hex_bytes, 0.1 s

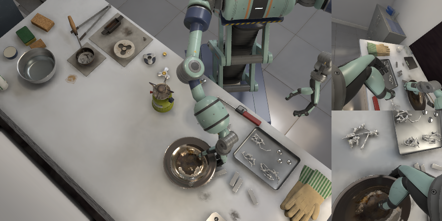R 139 1603 434, -74 67 -10, 68 73 -9, 58, tips 14 11 124, 21 83 125, 4 86 126, -12 83 122. L 479 1381 588, -85 45 -26, -47 -44 76, 57, tips 15 -11 124, 21 -82 125, 4 -83 125, -13 -83 122. Camera 2404, -2 92 38, 100 3 0

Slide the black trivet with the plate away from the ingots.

7F67B984D800800800649800800800800800800800800800800800800800800800800800800688800800800800800800800800800800800800
